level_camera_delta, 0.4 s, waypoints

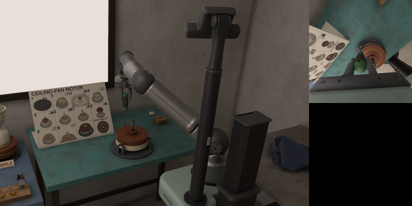R -109 702 1591, 0 100 0, 97 0 -23, 32. Camera 1748, 3 41 91, 100 -6 0

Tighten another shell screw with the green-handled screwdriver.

R499499498500391500468
